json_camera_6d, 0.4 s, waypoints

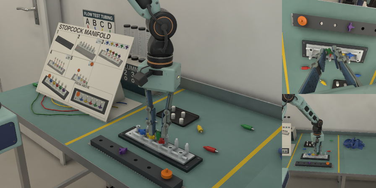R 47 92 864, 0 92 40, -93 -15 34, 21. Base. Camera 520, -1 -92 -40
{"arm": {"position": [0.047, 0.092, 0.864], "rotation": [-0.371, 0.368, -0.853, -0.929, -0.147, 0.341], "gripper": 0.021}, "base": [0.000, 0.000, 0.000]}

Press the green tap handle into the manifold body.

{"arm": {"position": [0.081, 0.106, 0.865], "rotation": [0.043, 0.397, -0.917, -0.999, 0.020, -0.038], "gripper": 0.001}, "base": [0.000, 0.000, 0.000]}
